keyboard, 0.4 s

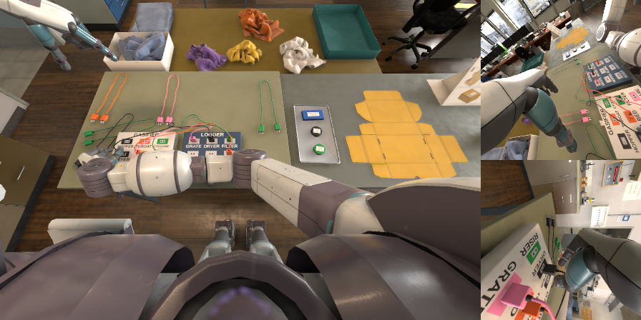R -523 601 278, -1 63 78, -100 -2 0, 13, tips 20 35 153, 24 80 155, 9 56 79. L -468 349 469, 0 100 0, -97 0 -26, 85, tips 22 14 152, 22 -129 153, 8 -54 93. Base. Head 0 69. Camera 697, 0 93 36, 100 0 0

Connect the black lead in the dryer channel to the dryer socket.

R> r3 w1 q1 l1 z2 index -1 1 0 middle 0 -1 11 L> x1
